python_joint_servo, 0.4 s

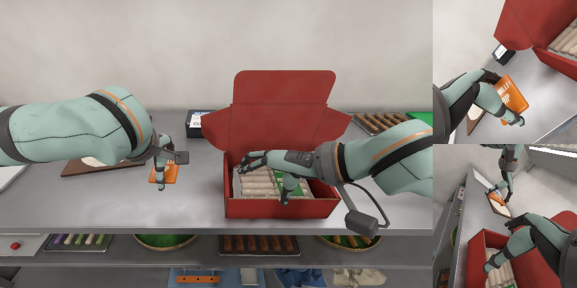R joints 71 75 -35 137 95 -64 46, 440 -94 1004, 18 25 -95, 55 77 31, 81, tips 13 -10 103, 18 89 104, 3 90 106. L joints 100 62 -60 127 107 -116 124, 486 108 999, 1 0 -100, -100 -1 -1, 71, tips 12 6 104, 17 -80 105, 3 -75 105. Torso joints 157. Base. Head 0 24. Camera 214 -4 1281, 79 0 -62, 0 -100 0
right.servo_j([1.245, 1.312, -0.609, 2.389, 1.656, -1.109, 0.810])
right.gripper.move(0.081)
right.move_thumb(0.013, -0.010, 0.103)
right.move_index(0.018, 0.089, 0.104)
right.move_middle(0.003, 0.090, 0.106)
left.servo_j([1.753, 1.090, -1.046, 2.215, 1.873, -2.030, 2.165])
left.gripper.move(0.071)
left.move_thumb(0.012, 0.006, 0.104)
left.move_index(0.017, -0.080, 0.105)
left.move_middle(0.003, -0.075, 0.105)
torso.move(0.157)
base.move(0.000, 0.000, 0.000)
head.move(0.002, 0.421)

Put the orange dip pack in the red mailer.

right.servo_j([1.254, 1.303, -0.615, 2.386, 1.653, -1.118, 0.817])
right.gripper.move(0.080)
right.move_thumb(0.013, -0.010, 0.104)
right.move_index(0.018, 0.090, 0.104)
right.move_middle(0.003, 0.090, 0.105)
left.servo_j([1.746, 1.097, -1.040, 2.217, 1.870, -2.025, 2.157])
left.gripper.move(0.056)
left.move_thumb(0.014, -0.034, 0.103)
left.move_index(0.017, -0.049, 0.103)
left.move_middle(0.004, -0.069, 0.105)
base.move(-0.006, -0.022, 0.000)
